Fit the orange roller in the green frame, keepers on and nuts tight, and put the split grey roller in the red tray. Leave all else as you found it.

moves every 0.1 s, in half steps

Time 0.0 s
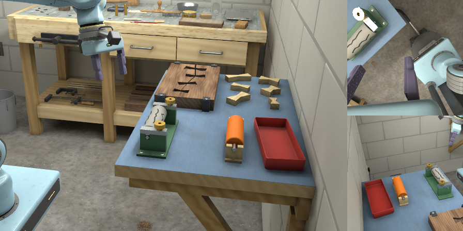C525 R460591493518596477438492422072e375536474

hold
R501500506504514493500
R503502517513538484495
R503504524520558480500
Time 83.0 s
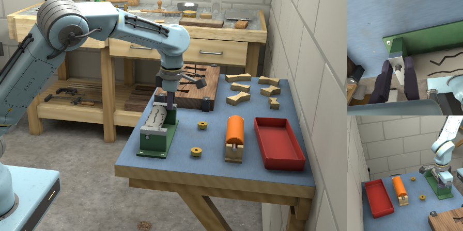C525 R503628536500600500484500401021e439556489

hold
hold
hold
hold
hold
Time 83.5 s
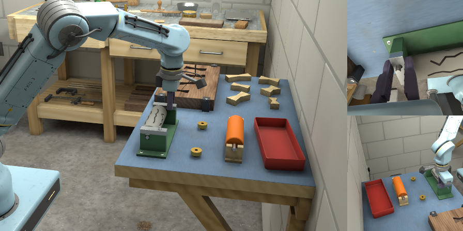C525 R503628536500600500484500401019e439556489

R500494500
R500488500
R499486502500502500500
R499488502500512500500
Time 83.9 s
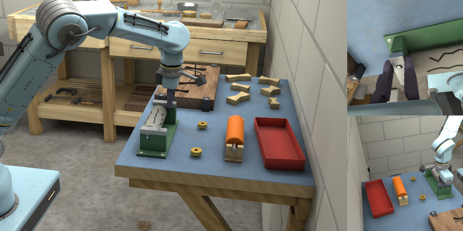C525 R503626536500600500482500402019e439555489

R497492501500544500500
R494496501499574502500
R493500503499592502500
R494500506500600500500
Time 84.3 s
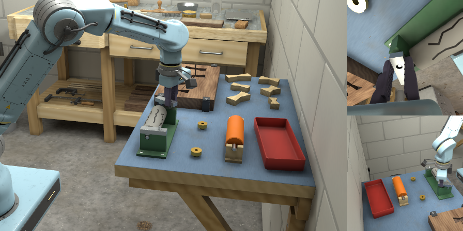C525 R502625537500600500432500427019e437554492

R493500507498604499500
R495500508497606501500
R499500509499604502500
R500498507500604500500
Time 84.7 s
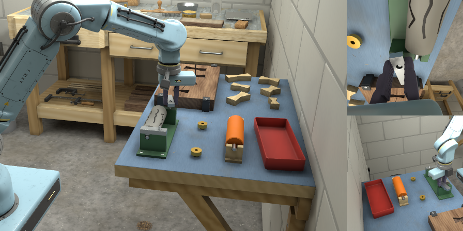C525 R501625538499600500400499498019e434553497

R502500508500606500500
R503500509500606500500
R504500508499604502500
R507500507499604502500
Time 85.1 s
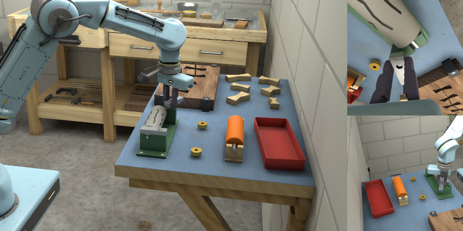C525 R501625540500600500429500570019e432552502

R508500505499604502500
R511502505498606499500
R512502503498604499500
R511502502500590500500
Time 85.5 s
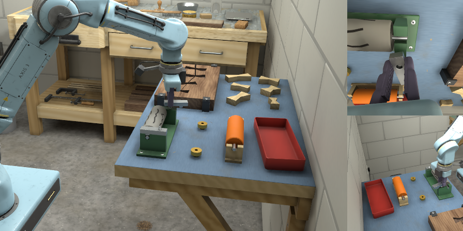C525 R503625541500600500499500600019e431553507

R509502501500566500500
R507506500500536500500
R506510499500512500500
R504514498
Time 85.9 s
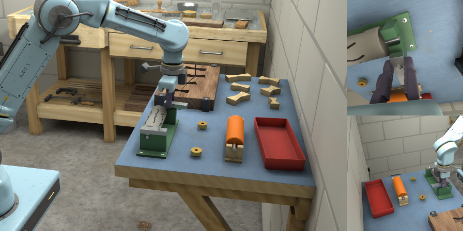C525 R503627541500600500523500597019e431554509

R504516498
R504512498
hold
hold
R504504498500498500512
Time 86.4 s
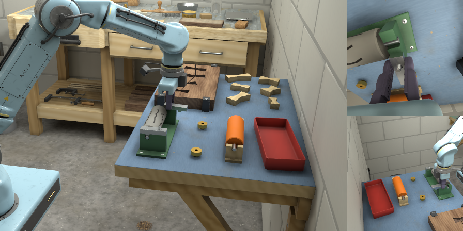C525 R503628541500600500523500597019e432554509

hold
hold
hold
R500500500500500500500
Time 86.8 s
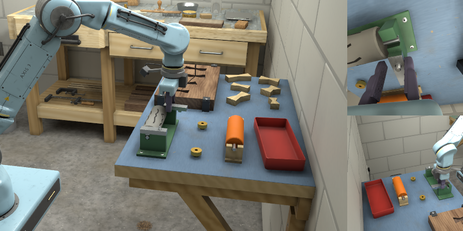C525 R504628541500600500523500597031e432554509

hold
hold
R501490503
R500480507
R501466506
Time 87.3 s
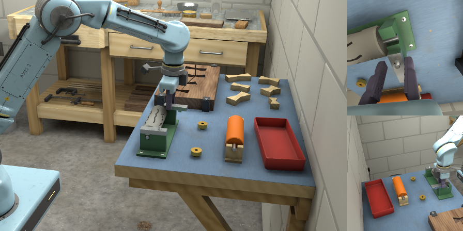C525 R504626541500600500523500597031e432554509

R499458497
R495470471500498500500
R491486444
R487494415500496500500
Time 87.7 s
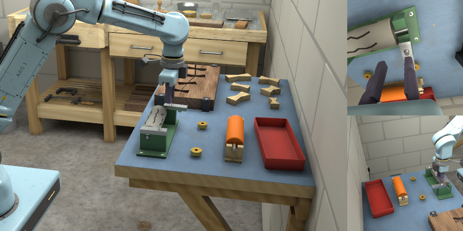C525 R503620537500600500522500598031e429551506

R483494395500494500500
R482492385500494500500
R483494391500496500500
R486498405500496500500
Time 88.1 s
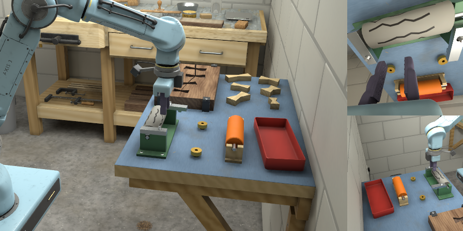C525 R499619512500600500518500598031e422546496

R488502423500496500500
R491504451
R497506476
R500504493
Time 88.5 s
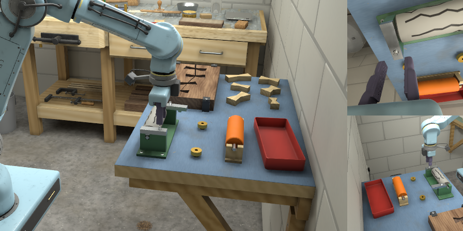C525 R497619500500600501516499599031e419544492

hold
hold
hold
R498512499
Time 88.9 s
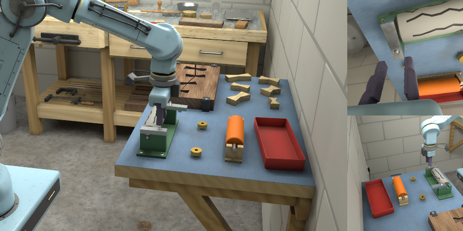C525 R497620500500600500516500599031e419544492

R497526501
R497536501
R497536501
R498528499
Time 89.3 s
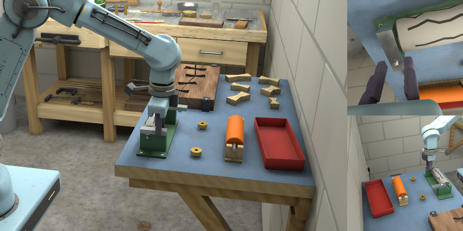C525 R496626500500600500516500599031e421545492

R499516497498500499493
R499506494
R499502494
R499500494
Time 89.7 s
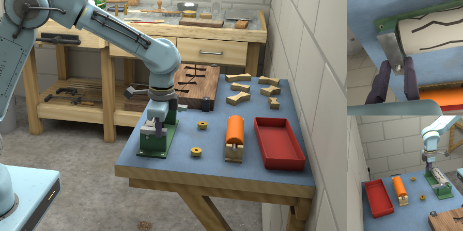C525 R496629499500600500516500599024e421545492

hold
hold
R501500498500500500476
hold
hold
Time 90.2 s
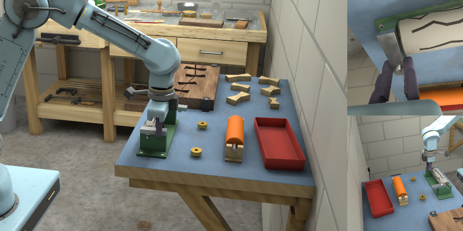C525 R496629499500600500516500599020e421545492

hold
hold
hold
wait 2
R499494497
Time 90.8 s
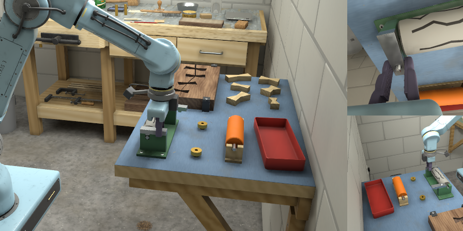C525 R496629499500600500516500599020e421545492

R499488497
R499482497500496500500
R499478497500486500500
R497476498500454500500
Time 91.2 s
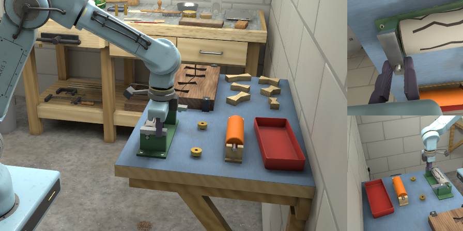C525 R496628499500600501509499600019e421545491

R493476496498420499500
R492492497498406499500
R493502496500398500500
R493502496501396498500
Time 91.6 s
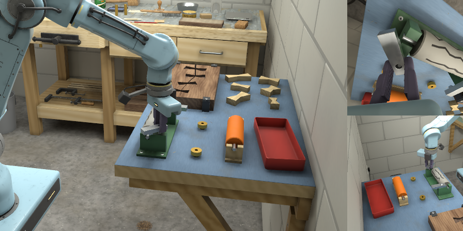C525 R494626498500600500441500581019e419544488

R494500494501398498500
R496500492500398500500
R497500491500402500500
R498500492501400498500
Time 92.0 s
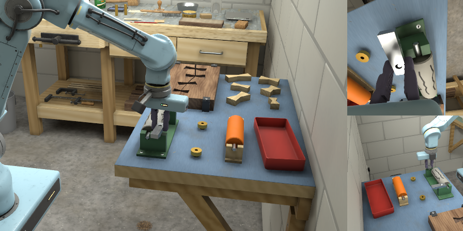C525 R493626497500600500401500516019e419544485

R499500490501400498500
R501500491500402500500
R502500489500400500500
R504500491501400498500
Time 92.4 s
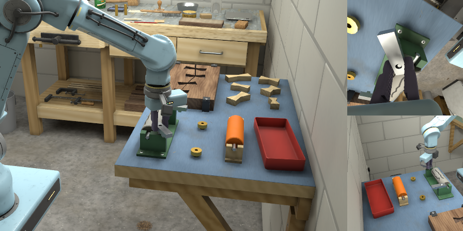C525 R494626495500600500417500445019e419544481

R505500492501398498500
R507500493500396500500
R509500494500410500500
R507502497500442500500
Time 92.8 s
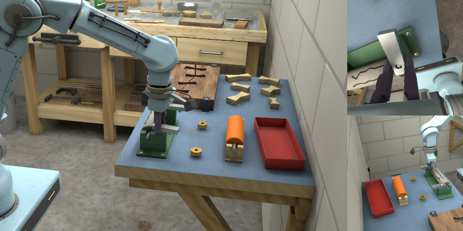C525 R495626494500600500472500404019e421545477

R504502498500466500500e510508471
R504502498500474500500e513514447
R504502498500476500500e516518439
R503504499
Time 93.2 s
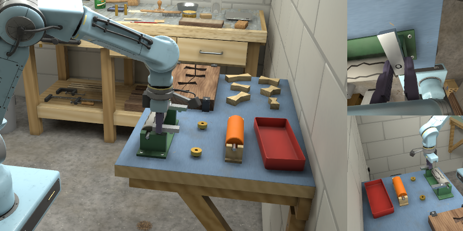C525 R495626494499600500490500401019e423548468

R503510499
R503514499
R503514499501500498500
hold
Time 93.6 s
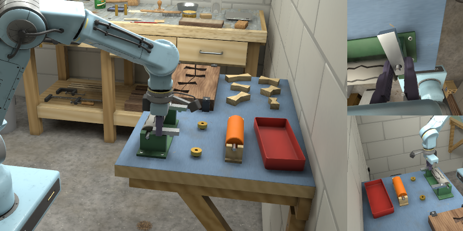C525 R495629494500600500492500400019e424549466

R501504498
hold
hold
R501502498500502500512
hold
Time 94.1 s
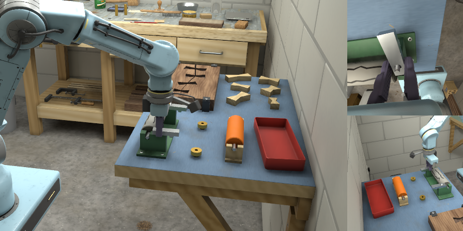C525 R496629494500600500491500400027e424549466

hold
hold
hold
hold
R499490497e499500494
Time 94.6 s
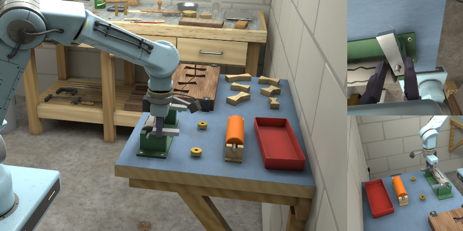C525 R495629494500600500491500400031e424549466

R499480494e494498491
R499466494e493500486
R500458500498504499503e489500483
R493472510499522490500e477490499
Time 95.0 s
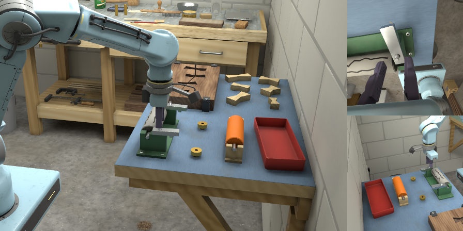C525 R495621493502600500488500401034e422548463

R486494525499540480508e458474527
R480504535500556474500e441462561
R478506538504566469500e428460584
R478504538508564467506e427468582
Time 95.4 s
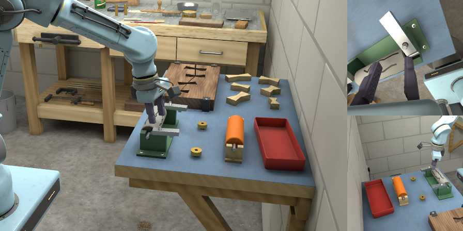C525 R491622501521598496448508415042e411542475

R480504535511556469500e437478564
R481504528513550473500e449484548
R482506527513548473505e456488538
R484506525514542475500e465492527
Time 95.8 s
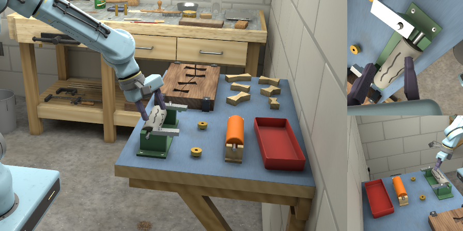C525 R487623507540592494425529441051e400538486

R486508522513534480500e474496518
R488508518515532481500e480498513
R490508519515532481500e482498512
R488508518513530480506
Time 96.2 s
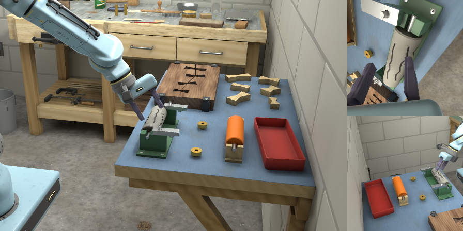C525 R485625512551586492419546464053e395537490

R487508520515530481500
R489508517515528484500
R492508516515526484500
R491510518517526482500
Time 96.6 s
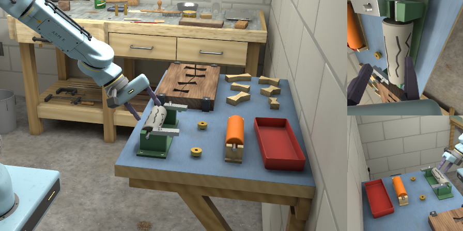C525 R482627515560579491421559487057e393537491

R489510517517526482500
R488508518517524482500
R489508517518524480500
R491508513514518485500
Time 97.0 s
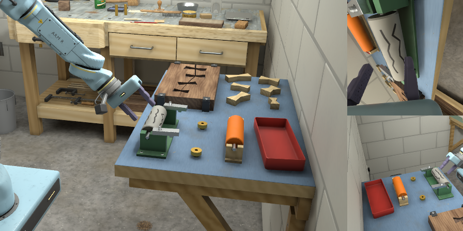C525 R480628519568572489428569506057e393537493

R497510508509508494500
R500510500
hold
R500500500
hold
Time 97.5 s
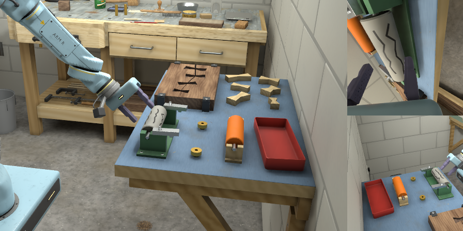C525 R479630520570571489430570511057e394537493

hold
R513512499
R527526496
R535534494500502500500
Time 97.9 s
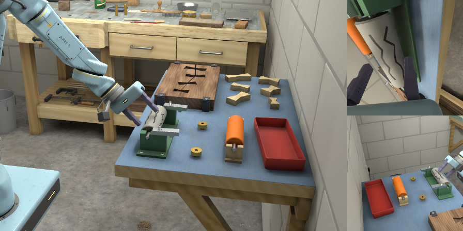C525 R483634519569571489430570511057e398538494

R534532496
R525524498
R516514498501500498495
R508502498
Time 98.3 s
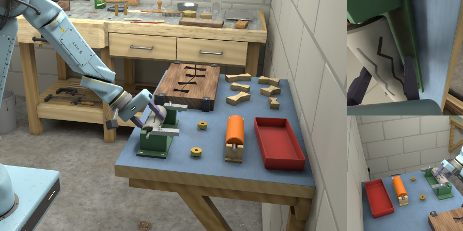C525 R488638519570571489430571512052e406540496

R506496499
R503496499
hold
R500500500497500501460
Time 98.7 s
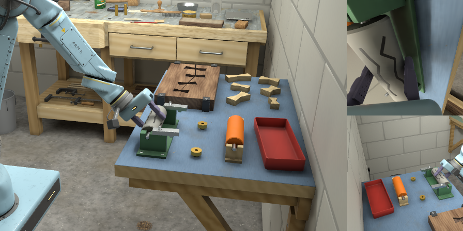C525 R489637518570571489430571512050e406540496

R500500500497500501460
R500500500500500500460
R500500500500500500490
R500500500500500500490
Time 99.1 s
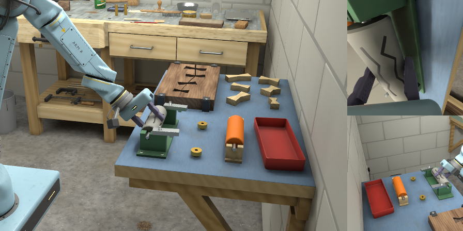C525 R489637518570571488430571511047e406540496

R500500500500500500490
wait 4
R500496500
R500486500e497484505
R500468500e497466505
R499450502e494456498
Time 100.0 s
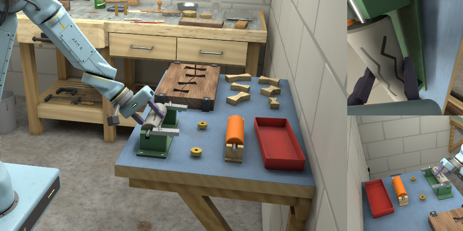C525 R489634518570571488430571511047e406537497

R500444500501500498500e489454495
R500448500e492456497
R500454500e496456499
R500458500e500458500
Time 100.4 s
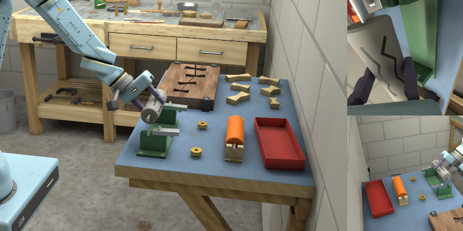C525 R489623518570571488430571511047e405527496

R499458502e498458499
R499458502e500458500
R498470499e508462503
R500486500e509478504
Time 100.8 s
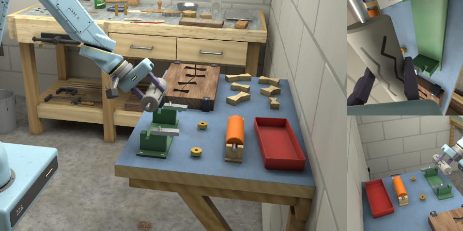C525 R488615519570571488430571511047e406519497

hold
hold
hold
hold
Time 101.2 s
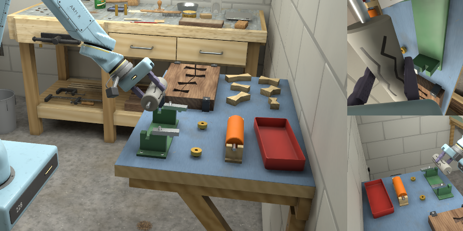C525 R489615519570571488430571511047e406518497

R529498495500498500500
R560498492
R589500489501498503500
R606498488501496503500
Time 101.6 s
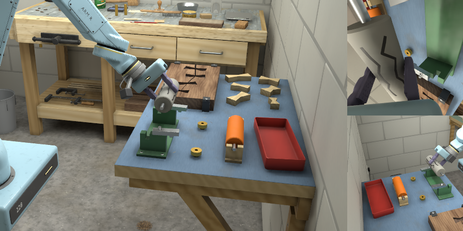C525 R500615517569572489429570510047e414520497

R615500485501496503500
R615500485502496501500
R611500487502496501500
R611504487502496501500
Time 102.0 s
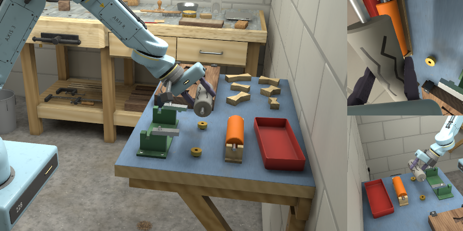C525 R525616514567574491427568508047e431528496

R614506486502496501500
R617508486501494503500
R614510486
R613512485502496501500
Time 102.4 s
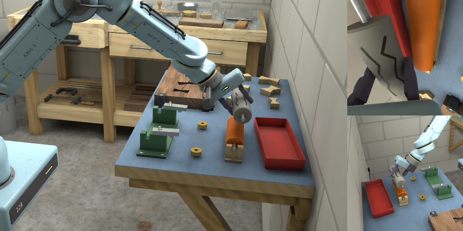C525 R550619510565575494425566506047e449542489

R609514488502494501500
R604514487
R579510492500498500500
R554506495500498500500
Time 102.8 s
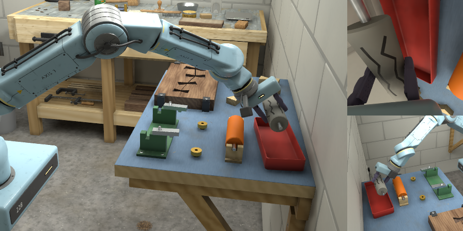C525 R572623507564577495423564504047e464560485

R527504496501498498500
R507504500
R499502502
hold
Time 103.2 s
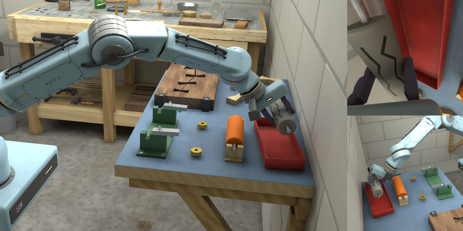C525 R575625507564577496424564504047e467564485

hold
R500496500
R500498500500500500500
R498506499501500510500
R497516498502500523500
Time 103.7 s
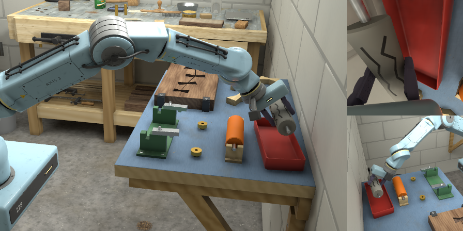C525 R575625507562578496422562504047e468565485

R497524498502500533500
R495526497501500534500
R494530498502500533500
R496540499503500524500
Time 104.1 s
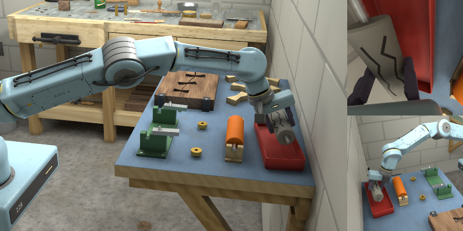C525 R574631506540592497409540505047e474579488

R497546501501500513500
R498540499
R500530500
R500516500500500500500
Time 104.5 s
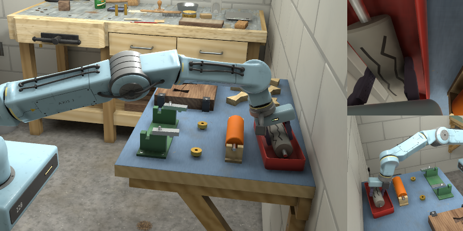C525 R573641506535594498406535505047e476586489

R500506500
hold
hold
R500506500502500501510
R500502500502500501505
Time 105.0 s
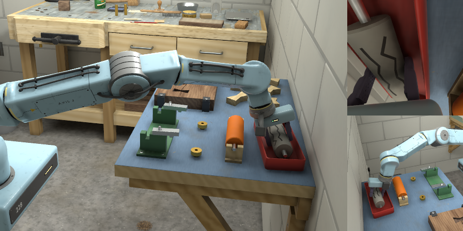C525 R573641506535594498406535505048e476586489

hold
hold
hold
hold
